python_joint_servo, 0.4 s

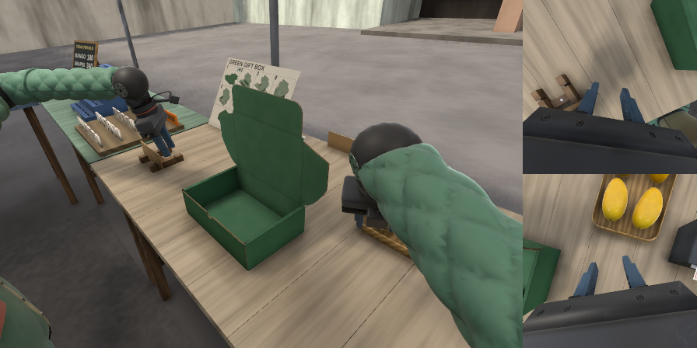R joints 110 66 -100 122 86 -71 28, 712 -296 136, 41 16 -90, 48 -87 6, 44. L joints 115 73 -103 133 94 -81 18, 585 315 119, 23 -10 -97, -66 -75 -8, 39. Torso joints 462. Base. Camera 298 -484 513, 53 66 -53, 76 -65 -5
right.servo_j([1.922, 1.153, -1.740, 2.136, 1.499, -1.246, 0.496])
right.gripper.move(0.044)
left.servo_j([2.015, 1.270, -1.798, 2.327, 1.640, -1.422, 0.322])
left.gripper.move(0.039)
torso.move(0.462)
base.move(0.000, 0.000, 0.000)

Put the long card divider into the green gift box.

right.servo_j([1.877, 1.036, -1.736, 1.882, 1.585, -1.180, 0.137])
left.servo_j([2.034, 1.375, -1.795, 2.268, 1.719, -1.531, -0.126])
torso.move(0.461)
